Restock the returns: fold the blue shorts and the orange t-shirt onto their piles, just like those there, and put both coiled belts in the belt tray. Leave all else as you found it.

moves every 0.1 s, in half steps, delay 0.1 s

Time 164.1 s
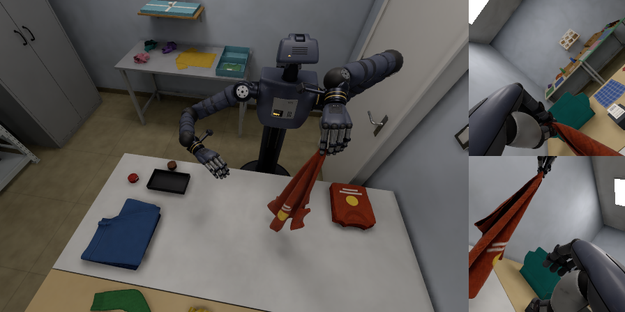C551 R492687383553566446546424453050t515514624i521579625m504579625r488580621l472582609e442703491 L568618356500585448529550582000t515460625i521449626m503453625r488453622l472451609e644598445

R501500502
hold
hold
hold
hold
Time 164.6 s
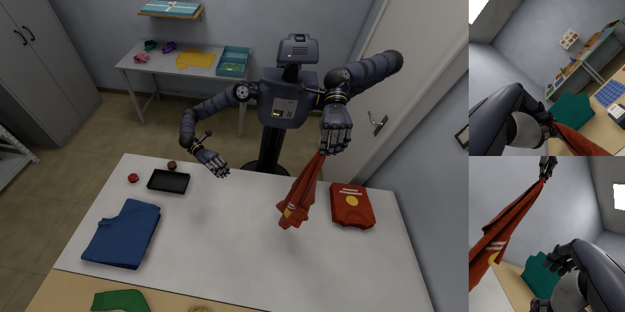C551 R492688384555564446546423455050t515514624i521579625m504579625r488580621l472582609e443705491 L568618356500585448529550582000t515460625i521449626m503453625r488453622l472451609e644598445

hold
hold
hold
hold
hold
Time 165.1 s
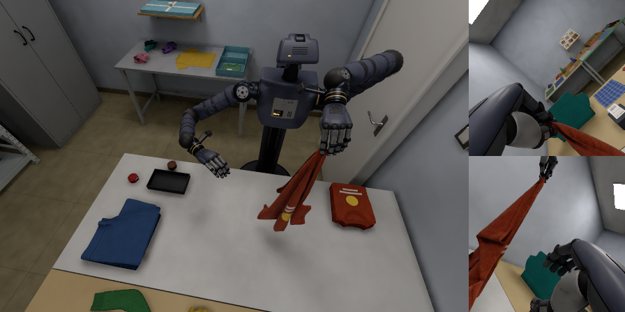C551 R492688384555564446546423455050t515514624i521579625m504579625r488580621l472582609e443705491 L568618356500585448529550582000t515460625i521449626m503453625r488453622l472451609e644598445

hold
hold
hold
hold
hold
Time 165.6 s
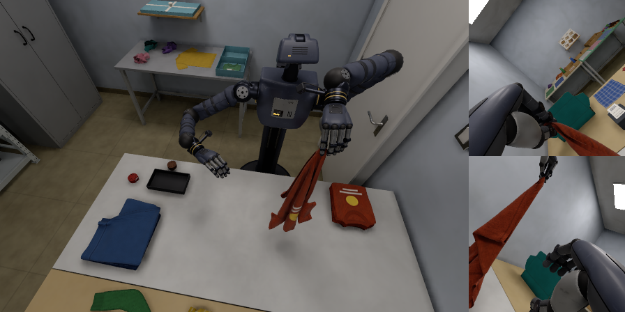C551 R492688384555564446546423455050t515514624i521579625m504579625r488580621l472582609e443705491 L568618356500585448529550582000t515460625i521449626m503453625r488453622l472451609e644598445

hold
hold
hold
hold
hold
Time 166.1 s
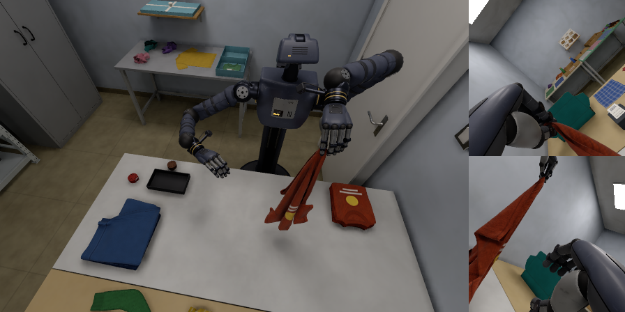C551 R492688384555564446546423455050t515514624i521579625m504579625r488580621l472582609e443705491 L568618356500585448529550582000t515460625i521449626m503453625r488453622l472451609e644598445

hold
hold
hold
hold
hold
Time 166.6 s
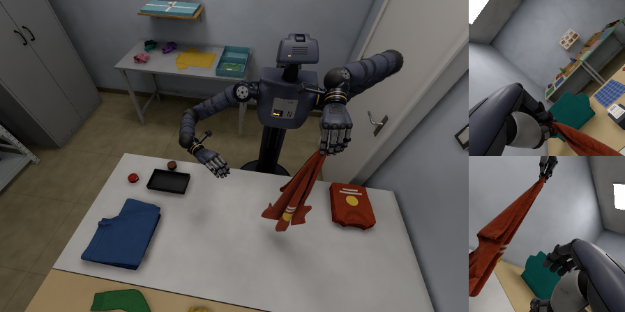C551 R492688384555564446546423455050t515514624i521579625m504579625r488580621l472582609e443705491 L568618356500585448529550582000t515460625i521449626m503453625r488453622l472451609e644598445

hold
hold
hold
hold
hold
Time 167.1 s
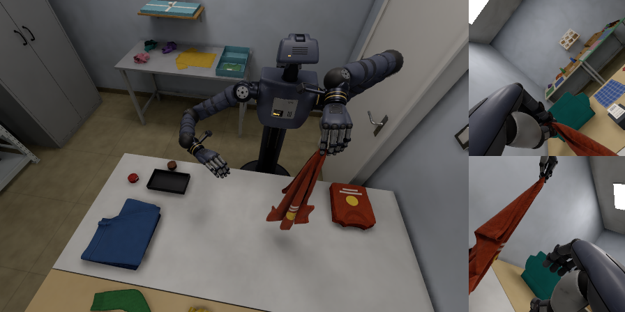C551 R492688384555564446546423455050t515514624i521579625m504579625r488580621l472582609e443705491 L568618356500585448529550582000t515460625i521449626m503453625r488453622l472451609e644598445

hold
hold
hold
hold
hold
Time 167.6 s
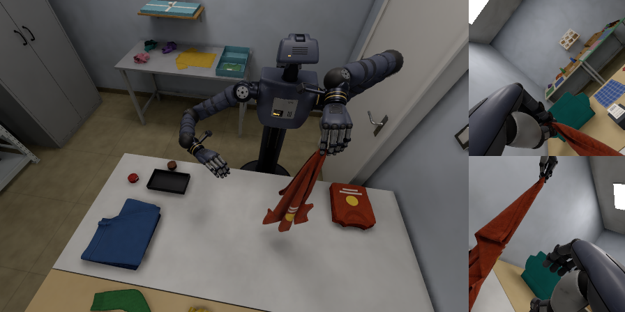C551 R492688384555564446546423455050t515514624i521579625m504579625r488580621l472582609e443705491 L568618356500585448529550582000t515460625i521449626m503453625r488453622l472451609e644598445

hold
hold
hold
hold
hold
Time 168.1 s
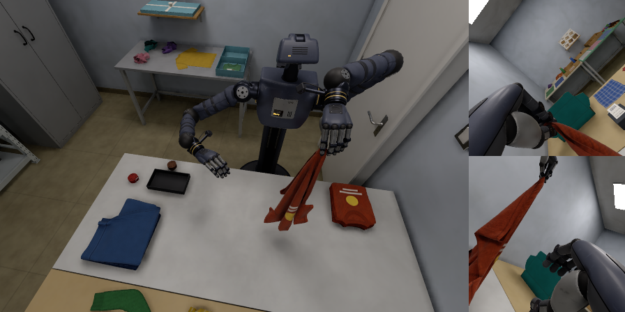C551 R492688384555564446546423455050t515514624i521579625m504579625r488580621l472582609e443705491 L568618356500585448529550582000t515460625i521449626m503453625r488453622l472451609e644598445

hold
hold
hold
hold
hold
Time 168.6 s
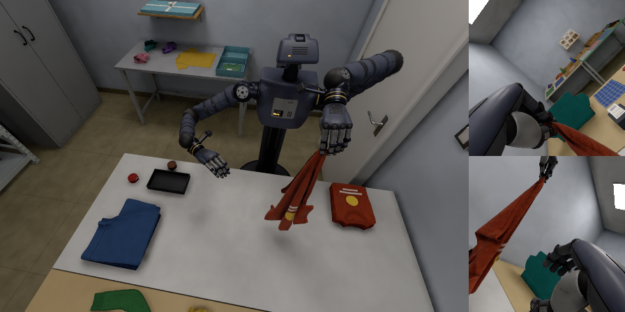C551 R492688384555564446546423455050t515514624i521579625m504579625r488580621l472582609e443705491 L568618356500585448529550582000t515460625i521449626m503453625r488453622l472451609e644598445

hold
hold
hold
hold
hold
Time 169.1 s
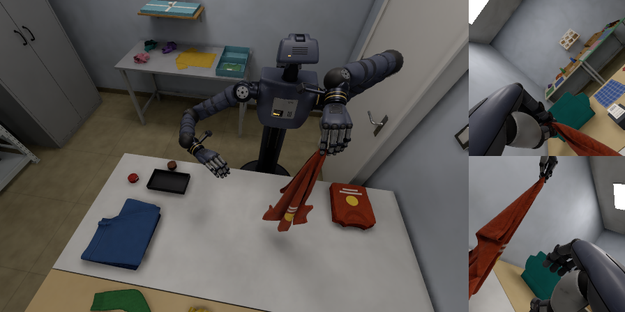C551 R492688384555564446546423455050t515514624i521579625m504579625r488580621l472582609e443705491 L568618356500585448529550582000t515460625i521449626m503453625r488453622l472451609e644598445

hold
hold
hold
hold
hold
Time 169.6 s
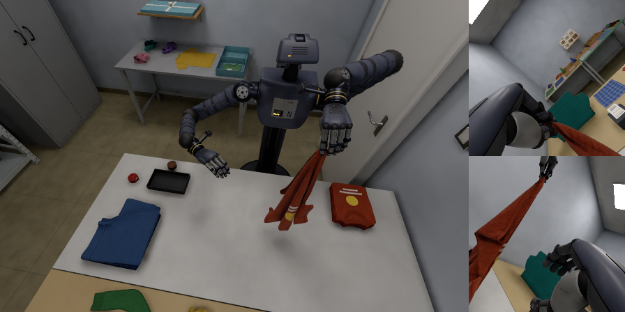C551 R492688384555564446546423455050t515514624i521579625m504579625r488580621l472582609e443705491 L568618356500585448529550582000t515460625i521449626m503453625r488453622l472451609e644598445

hold
hold
R506500495505500496500t500504500i500496500m500496500r500496500l500496500
R514500492513500490500t500511500i500489500m500489500r500489500l500489500
R520500487519500486500t500509499i500496499m500498499r500494500l500494500e497488482
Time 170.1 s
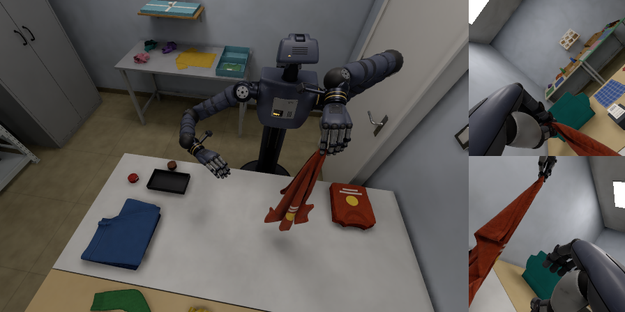C551 R493688383556565448544424453047t515516624i521578625m504577625r488578621l472580609e443705491 L568618356500585448529550582000t515460625i521449626m503453625r488453622l472451609e644598445

R527500482523498480500t500502500i500498500m500498500r500498500l500498500e499488476
R530500480524498479500t500503500i500496500m500496500r500497500l500497500e504494472
R531502482526500481500i500496501m500496501
R532502483526500481500i500496500m500495500
R532502483526498478500t501511498i500495499m500497499
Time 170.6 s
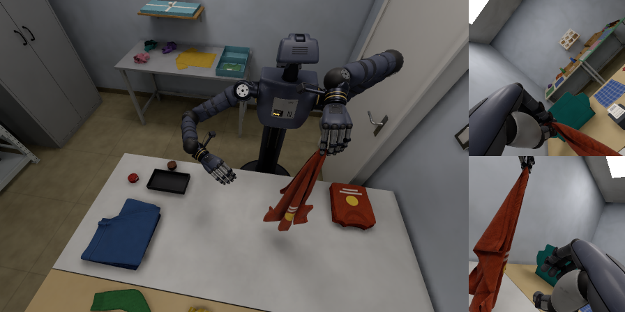C551 R501689379568564463532430436031t515524624i521569626m504570626r488569621l472571609e443702484 L568618356500585448529550582000t515460625i521449626m503453625r488453622l472451609e644598445

R534502482526498478500t500501500i500499500m500499500
R534502482526500481500t500507498i500495499m500497499
R535502484526500481500t499496501i500502500m500501500
R535502484524500479500
R537502482524500479500
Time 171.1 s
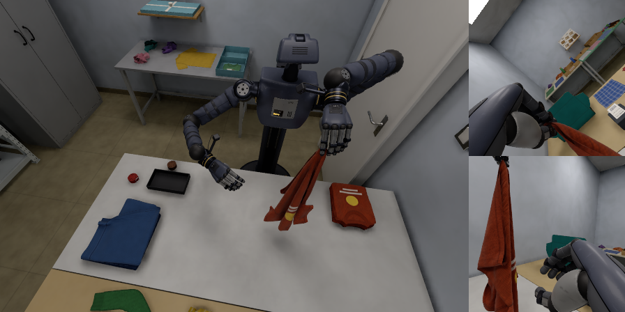C551 R511689375580556479519442421023t515529623i521566625m504568625r488569621l472571609e446702476 L568618356500585448529550582000t515460625i521449626m503453625r488453622l472451609e644598445

R538504484526498481500
R540504483526498481500t500499500
R540504483527500480500
R541504484526500478500
R542504486524500479500e512498476
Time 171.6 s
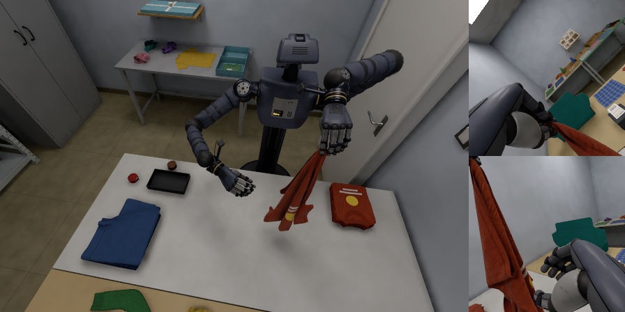C551 R522690371590542492511461409028t515526624i521569625m504569625r488569621l472571609e450703468 L568618356500585448529550582000t515460625i521449626m503453625r488453622l472451609e644598445

R543506488526498481500
R544504489526498481500
R548506491524500479500
R548504491524500479500
R551504492526498481500
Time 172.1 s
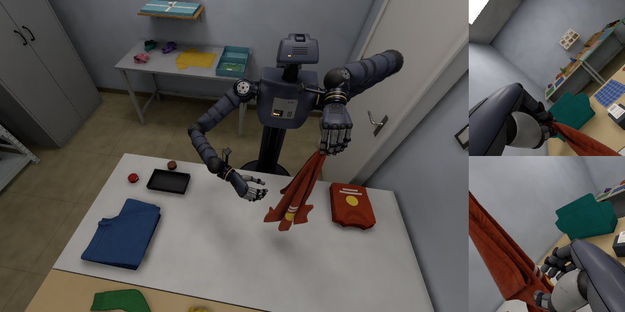C551 R535690368597524501506482402028t515525624i521569625m504569625r488569621l472571609e454704462 L568618356500585448529550582000t515460625i521449626m503453625r488453622l472451609e644598445

R550504493526498481500
R540506493521500484500
R529504496514500489500
R514502499508500494500
hold
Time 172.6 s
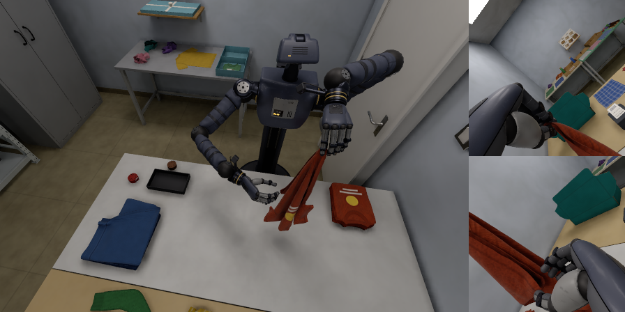C551 R545691366599509506506500400028t515525624i521569625m504569625r488569621l472571609e458705456 L568618356500585448529550582000t515460625i521449626m503453625r488453622l472451609e644598445

hold
R503500498
R509500496
R515500494
R520502493
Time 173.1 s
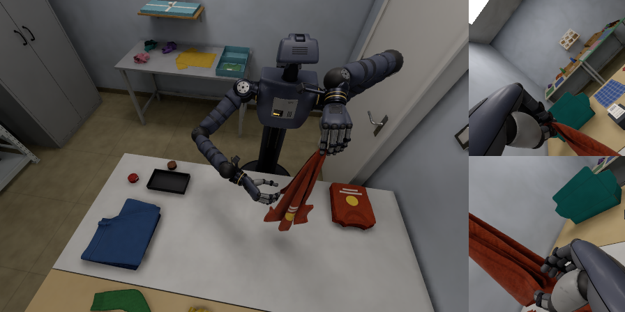C551 R547691365599509506506500400028t515525624i521569625m504569625r488569621l472571609e459705455 L568618356500585448529550582000t515460625i521449626m503453625r488453622l472451609e644598445

R522502496e506494488
R523500500
R521500504
R520502507
R516502508
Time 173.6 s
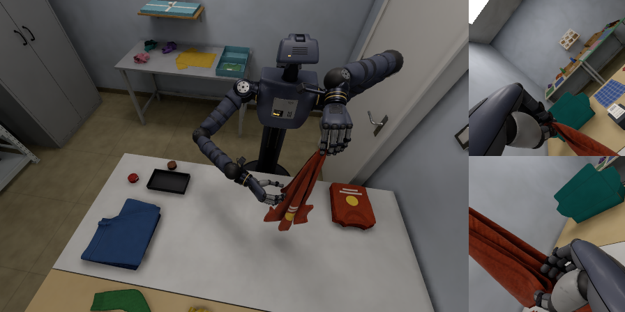C551 R553692365599509506506500400028t515525624i521569625m504569625r488569621l472571609e461704453 L568618356500585448529550582000t515460625i521449626m503453625r488453622l472451609e644598445

R512500506
hold
hold
hold
hold
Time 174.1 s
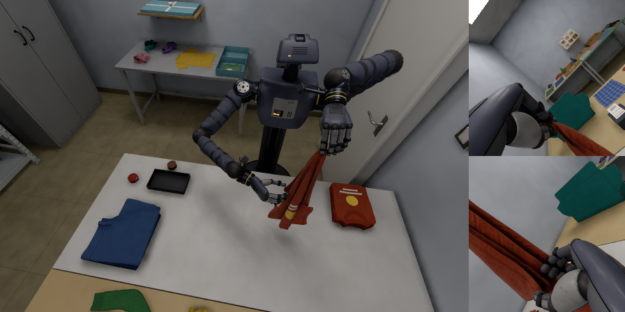C551 R555692366599509506506500400028t515525624i521569625m504569625r488569621l472571609e461704452 L568618356500585448529550582000t515460625i521449626m503453625r488453622l472451609e644598445

hold
hold
hold
hold
hold
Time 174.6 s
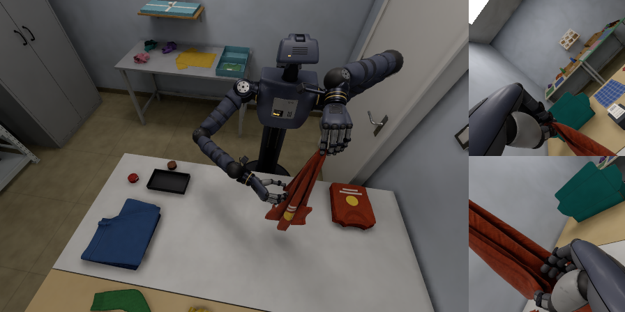C551 R555692366599509506506500400028t515525624i521569625m504569625r488569621l472571609e461704452 L568618356500585448529550582000t515460625i521449626m503453625r488453622l472451609e644598445

hold
hold
hold
hold
hold
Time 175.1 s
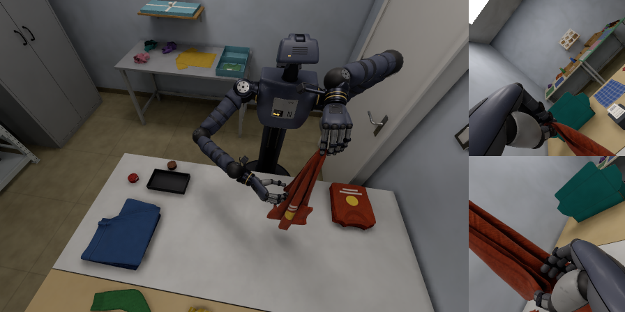C551 R555692366599509506506500400028t515525624i521569625m504569625r488569621l472571609e461704452 L568618356500585448529550582000t515460625i521449626m503453625r488453622l472451609e644598445

hold
hold
hold
hold
hold
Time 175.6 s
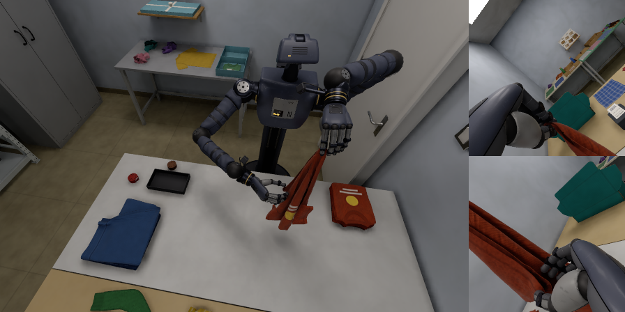C551 R555692366599509506506500400028t515525624i521569625m504569625r488569621l472571609e461704452 L568618356500585448529550582000t515460625i521449626m503453625r488453622l472451609e644598445

hold
hold
hold
hold
hold
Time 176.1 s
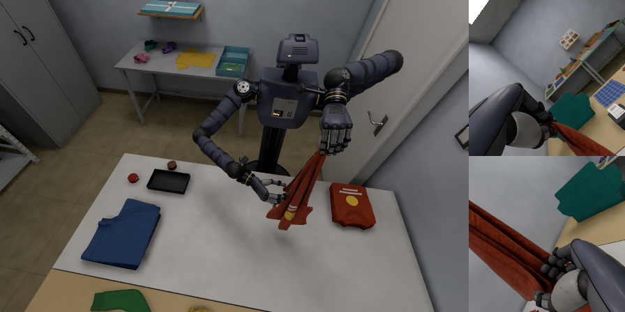C551 R555692366599509506506500400028t515525624i521569625m504569625r488569621l472571609e461704452 L568618356500585448529550582000t515460625i521449626m503453625r488453622l472451609e644598445

hold
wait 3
R504500505t500505500i500497500m500496500r500496500l500495500
R508500507
R508500507i500497500m500496500r500495500l500495500
R506500505t500504500i500496500m500496500r500495500l501494500
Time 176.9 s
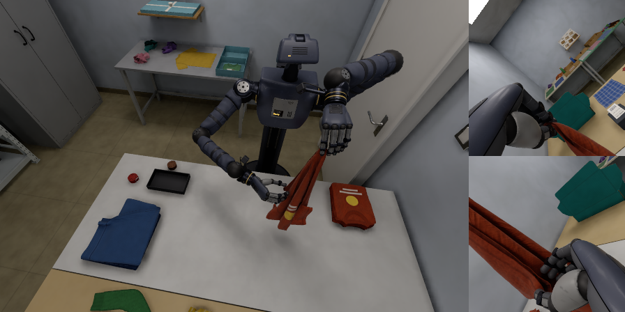C551 R555692367599509506506500400022t515529624i521567625m504566625r488566621l472567609e461704452 L568618356500585448529550582000t515460625i521449626m503453625r488453622l472451609e644598445

Rm500496500l501494500
R501500502t500503500i500496500m500496500r500495500l500494500
Rt500504500i500496500m500495500r500495500l500495500
Rt500504500i500496500m500495500r500495500l500495500
Rt500504500i500496500m500495500r500495500l500494500
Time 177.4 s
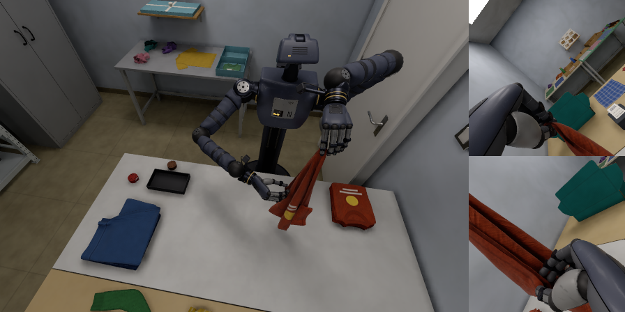C551 R556692367599509506506500400012t515533624i521561625m504560625r488559621l472559609e461704452 L568618356500585448529550582000t515460625i521449626m503453625r488453622l472451609e644598445

Rt500504500i500496500m500495500r500495500l500494500
Rt500504500i500496500m500495500r500495500l500494500
Rt500504500i500496500m500495500r500495500l500495500
Rt500505500i500496500m500495500r500495500
Rt500505500i500495500m500495500r500495500
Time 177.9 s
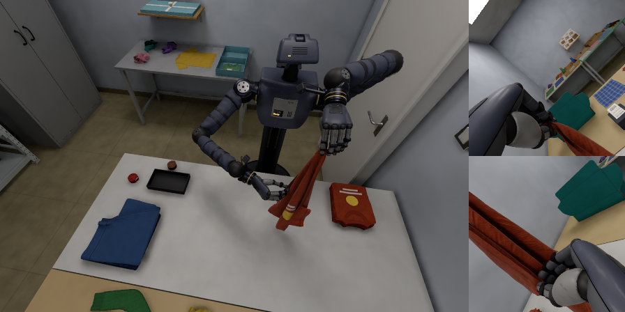C551 R556692367599509506506500400000t515539624i521556625m504553625r488551622l472550610e461704452 L568618356500585448529550582000t515460625i521449626m503453625r488453622l472451609e644598445

Rt500506500i500495500m500495500r500497500
Rt500507499i500494499
Rt500504499i500493498
Rt501514495i499492497m501495497
Rt502527489i498486494m501492495
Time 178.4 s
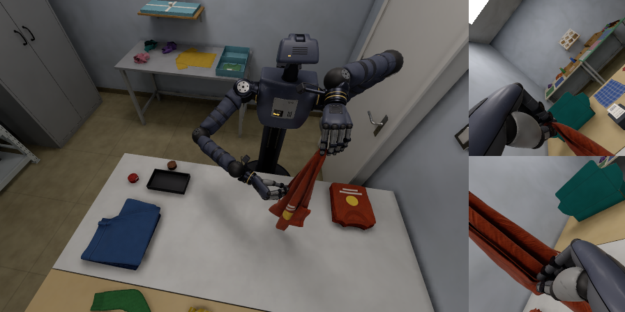C551 R556692367599509506506500400000t515539626i522553626m503549627r488547622l472549610e461704452 L568618356500585448529550582000t515460625i521449626m503453625r488453622l472451609e644598445

Rt504539481i497481491m501489494
Rt504538481i497480491
Rm501490494
hold
hold
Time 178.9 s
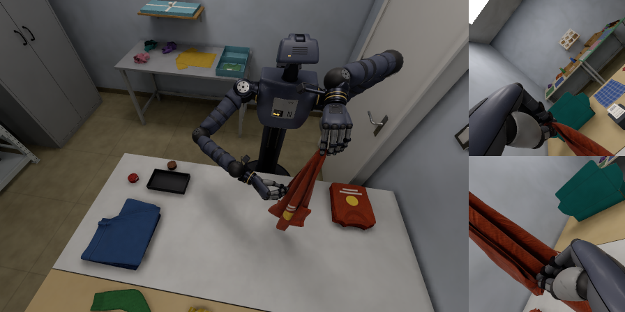C551 R556692367599509506506500400000t515546624i523552626m505547626r488547622l472549610e461704452 L568618356500585448529550582000t515460625i521449626m503453625r488453622l472451609e644598445

hold
hold
hold
hold
hold
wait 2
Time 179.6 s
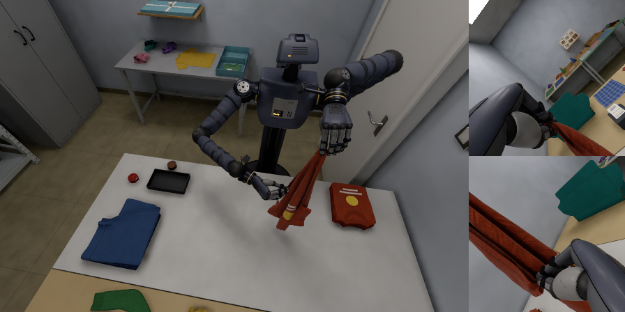C551 R556692367599509506506500400000t518546624i524553627m507547625r488547622l472549610e461704452 L568618356500585448529550582000t515460625i521449626m503453625r488453622l472451609e644598445

hold
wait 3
R492496499
R483494498
R479496498
R479496498
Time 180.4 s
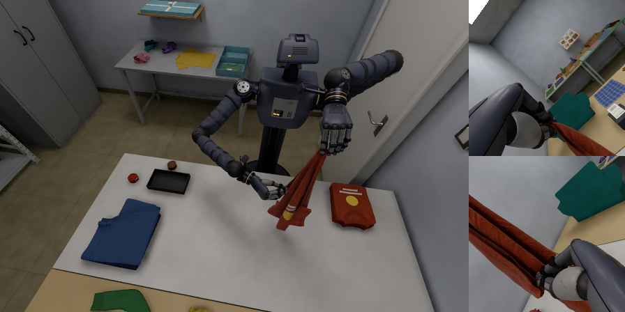C551 R555691367599509506506500400000t519546624i524553627m507547625r488547622l472549610e460704453 L568618356500585448529550582000t515460625i521449626m503453625r488453622l472451609e644598445

R479494496
R482494496
R489498498
hold
hold
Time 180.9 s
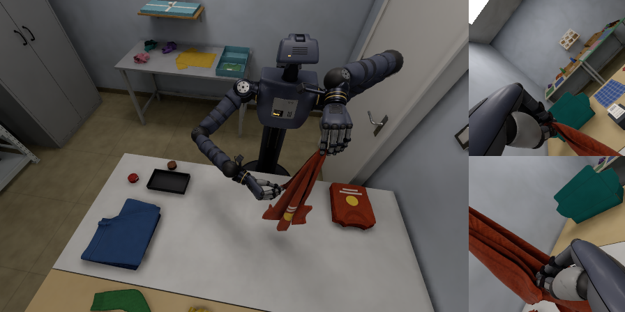C551 R550690366599509506506500400000t519546624i524553627m507547625r488547622l472549610e459704454 L568618356500585448529550582000t515460625i521449626m503453625r488453622l472451609e644598445

hold
hold
hold
hold
hold
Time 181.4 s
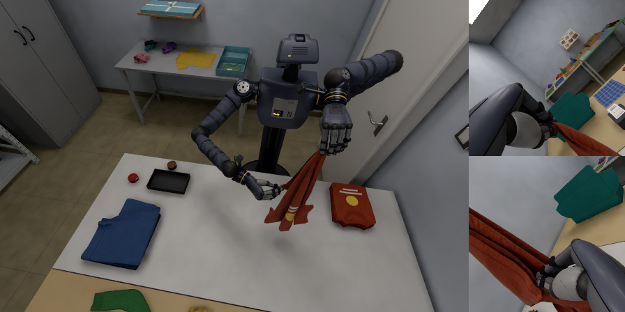C551 R550690366599509506506500400000t519546624i524553627m507547625r488547622l472549610e459704454 L568618356500585448529550582000t515460625i521449626m503453625r488453622l472451609e644598445

hold
hold
hold
hold
hold
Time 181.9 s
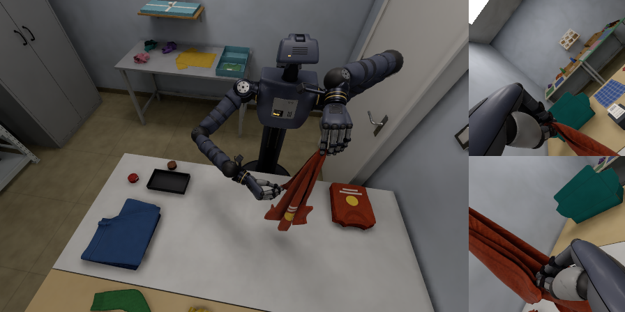C551 R550690366599509506506500400000t519546624i524553627m507547625r488547622l472549610e459704454 L568618356500585448529550582000t515460625i521449626m503453625r488453622l472451609e644598445

hold
hold
hold
Rt501531483i496481491
Rt500521489i496487494m497496497r499505501l499505501
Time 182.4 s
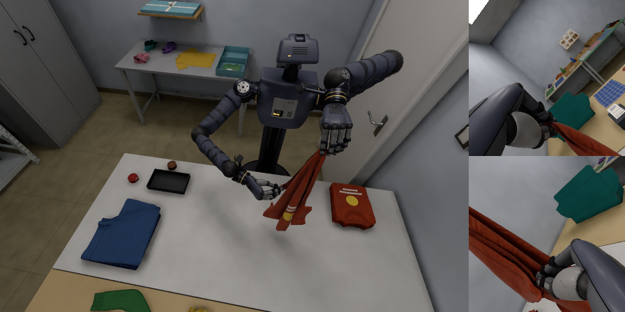C551 R550690366599509506506500400000t519546624i524553627m507547625r488547622l472549610e459704454 L568618356500585448529550582000t515460625i521449626m503453625r488453622l472451609e644598445

Rt498497498i499502498m497511500r499512501l498515501
Rt496478501i500514499m498522501r500521500l499521500
Rt497474501i500515499m499525501r500523501l501522499
Rt497474501i500517499r501514499l502512499
Rt499489500i500507499m500508500r500507499l502506499
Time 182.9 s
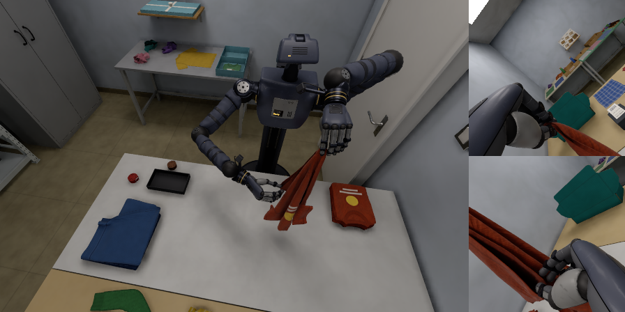C551 R550690366599509506506500400019t516531624i521566626m504565625r487566622l471568610e459704454 L568618356500585448529550582000t515460625i521449626m503453625r488453622l472451609e644598445

Rt500497500i500502500
Rr500501500
Rl500501500
Rt500501500
hold
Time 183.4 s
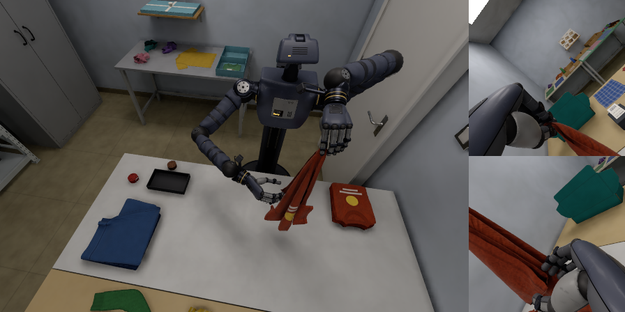C551 R550690366599509506506500400037t515521624i521573626m504573625r487573622l473574609e459704454 L568618356500585448529550582000t515460625i521449626m503453625r488453622l472451609e644598445

hold
hold
hold
hold
R497498500498498504500
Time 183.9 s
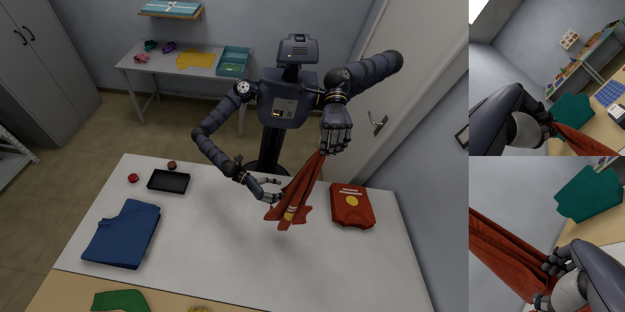C551 R550690366599509506506500400036t515521624i521573626m504573625r487573622l472575609e459704454 L568618356500585448529550582000t515460625i521449626m503453625r488453622l472451609e644598445

R493494498497496510500
R490490497498492517500
R490488497498490521500
R489488496497488522500
R489488496497488522500
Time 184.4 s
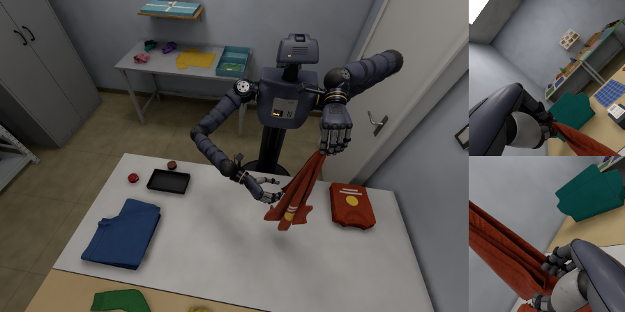C551 R548689366597520511511500401036t515521624i521573626m504573625r487573622l472575609e459699452 L568618356500585448529550582000t515460625i521449626m503453625r488453622l472451609e644598445

R489488496497488522500
R490488497497490522500e500462483
R493490498496492518500e499466486
R494492499498494514500
R497496500
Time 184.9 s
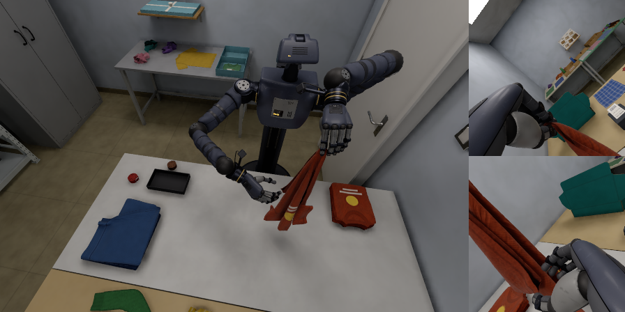C551 R545687365590539520521500402036t515521624i521573626m504573625r487573622l472575609e459690447 L568618356500585448529550582000t515460625i521449626m503453625r488453622l472451609e644598445

hold
hold
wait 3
R503498500
hold
hold
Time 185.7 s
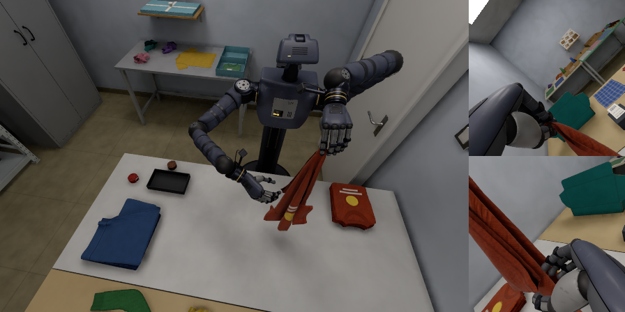C551 R544686365588542521522500403036t515521624i521573626m504573625r487573622l472575609e459689447 L568618356500585448529550582000t515460625i521449626m503453625r488453622l472451609e644598445

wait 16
R504500502
R507502502
R512502503
R515502504
R515504504
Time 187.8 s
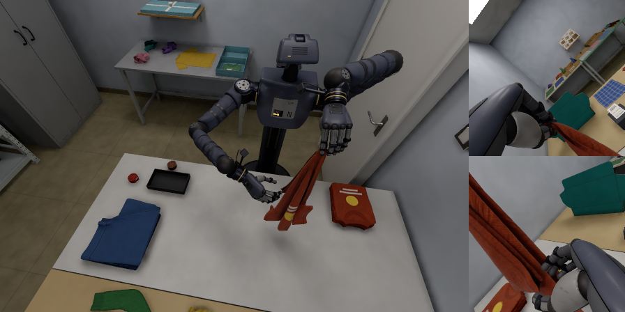C551 R546686365588542521523500403036t515521624i521573626m504573625r487573622l472575609e459689446 L568618356500585448529550582000t515460625i521449626m503453625r488453622l472451609e644598445

R515504504
R516504505
R515506506
R514508505
R514508505
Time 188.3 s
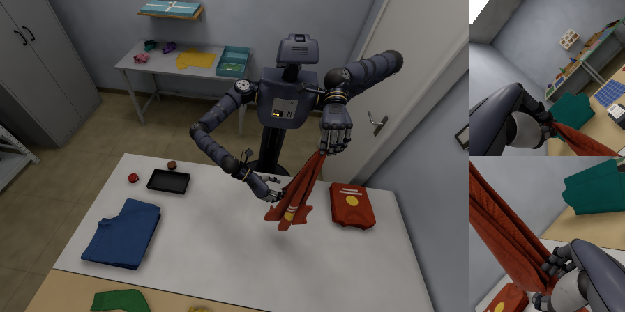C551 R550688366588542521523500403036t515521624i521573626m504573625r487573622l472575609e460690446 L568618356500585448529550582000t515460625i521449626m503453625r488453622l472451609e644598445

R512506509
R511504512
R510504513
R508506514
R508506514
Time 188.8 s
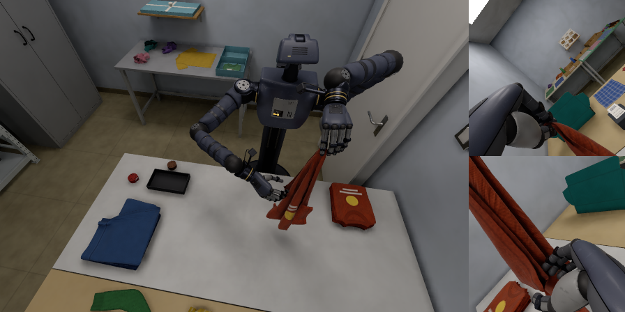C551 R554690369588542521522500403036t515521624i521573626m504573625r487573622l472575609e460690446 L568618356500585448529550582000t515460625i521449626m503453625r488453622l472451609e644598445

R508504511
R509504508498498501500
R506504505
R505502504500500500500
hold
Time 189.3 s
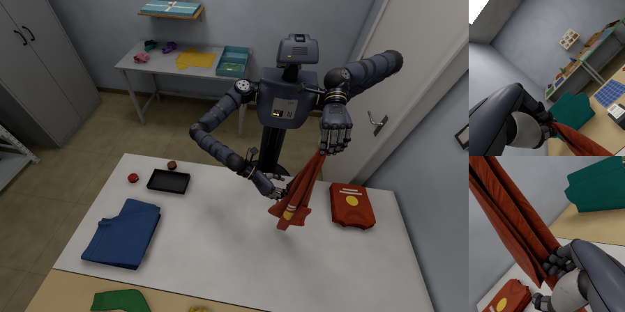C551 R556691371588542521523500403036t515521624i521573626m504573625r487573622l472575609e459691447 L568618356500585448529550582000t515460625i521449626m503453625r488453622l472451609e644598445

hold
hold
hold
hold
hold
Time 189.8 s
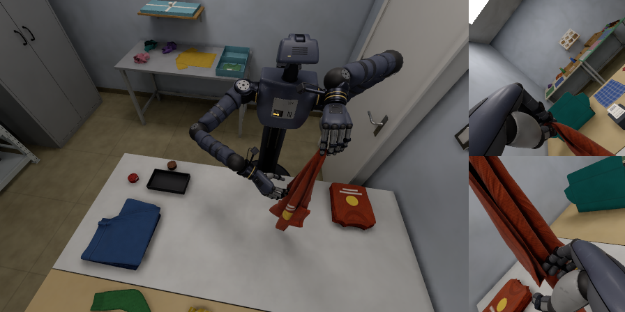C551 R556691372588542521523500403036t515521624i521573626m504573625r487573622l472575609e459691447 L568618356500585448529550582000t515460625i521449626m503453625r488453622l472451609e644598445

hold
hold
hold
hold
hold
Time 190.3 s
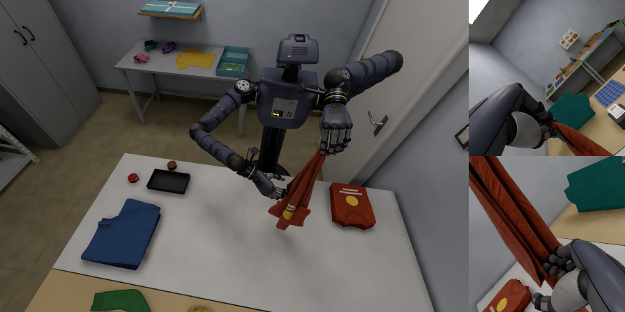C551 R556691372588542521523500403036t515521624i521573626m504573625r487573622l472575609e459691447 L568618356500585448529550582000t515460625i521449626m503453625r488453622l472451609e644598445

hold
hold
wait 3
R501500494t500498500i500501500m500501500r500501500l500502500
R502500489t500495500i500505500m500505500r500505500l500505500
R503500488
